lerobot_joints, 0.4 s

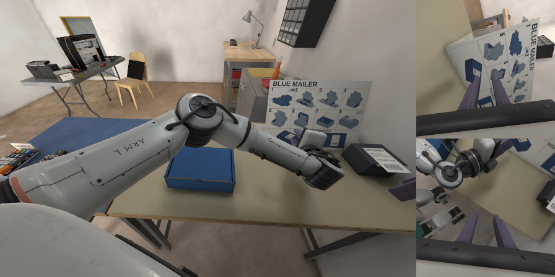R joints 118 63 -95 109 -70 95 5, 422 -270 223, 10 14 -99, 69 -72 -3, 40. L joints 91 -15 -115 67 27 -75 19, 657 -120 118, 94 3 -34, 34 1 94, 30. Torso joints 317. Base. Camera 147 34 473, 68 29 -67, 40 -92 0
{"right_j1.pos": 117.9, "right_j2.pos": 62.9, "right_j3.pos": -94.6, "right_j4.pos": 109.1, "right_j5.pos": -69.9, "right_j6.pos": 95.2, "right_j7.pos": 4.7, "right_grip.pos": 32, "left_j1.pos": 90.7, "left_j2.pos": -15.2, "left_j3.pos": -114.5, "left_j4.pos": 66.7, "left_j5.pos": 26.7, "left_j6.pos": -75.1, "left_j7.pos": 18.7, "left_grip.pos": 23, "t1.pos": 316.8, "forward.pos": 0.0, "left.pos": 0.0, "turn_left.pos": 0.0}

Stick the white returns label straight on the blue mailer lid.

{"right_j1.pos": 117.9, "right_j2.pos": 62.9, "right_j3.pos": -94.6, "right_j4.pos": 109.1, "right_j5.pos": -69.9, "right_j6.pos": 95.3, "right_j7.pos": 4.7, "right_grip.pos": 32, "left_j1.pos": 90.7, "left_j2.pos": -15.2, "left_j3.pos": -114.5, "left_j4.pos": 66.7, "left_j5.pos": 26.7, "left_j6.pos": -75.1, "left_j7.pos": 18.7, "left_grip.pos": 23, "t1.pos": 316.8, "forward.pos": 26.2, "left.pos": -3.1, "turn_left.pos": -13.8}
